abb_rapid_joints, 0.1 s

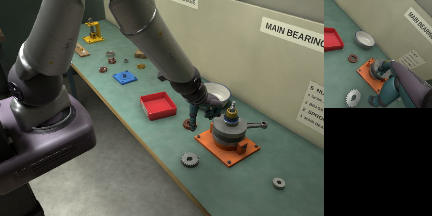R joints 73 42 45 120 -51 1 1, 458 -180 165, 0 0 -100, 99 10 0, 68, tips 15 5 124, 24 88 125, 6 88 125, -10 40 66, -21 39 60. Torso joints 812. Base. Camera -71 -602 692, 53 62 -58, 75 -66 -1
MoveAbsJ [73.0,42.3,44.5,119.7,-50.8,1.3,1.0], vmax, fine, tool0;
g_MoveTo 67.9;
Set_thumb [15.0,5.1,124.2];
Set_index [23.8,88.1,125.4];
Set_middle [6.5,88.0,125.1];
Set_ring [-10.1,40.3,66.0];
Set_little [-21.2,39.4,59.5];
Set_torso [812.1];
Set_base [0.0,0.0,0.0];

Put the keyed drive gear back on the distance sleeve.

MoveAbsJ [60.1,45.0,25.3,122.7,-47.7,-13.9,-2.3], vmax, fine, tool0;
g_MoveTo 67.6;
Set_thumb [15.1,5.0,123.9];
Set_index [23.9,88.0,125.5];
Set_middle [6.5,88.2,125.1];
Set_little [-20.8,39.5,59.0];
Set_base [0.0,0.1,0.0];
